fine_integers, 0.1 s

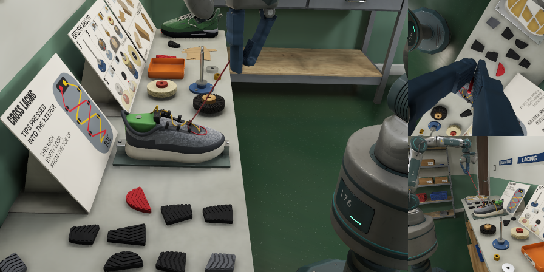R 546 19 1210, 2 13 -99, 100 -6 2, 2. Base. Camera 849 650 1502, -29 -79 -54, -94 34 2
54644,1937,120972,-22271,-20971,-1632,241,0,0,0

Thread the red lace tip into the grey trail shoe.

54248,2090,121246,-21962,-21176,-1516,0,2,3,0
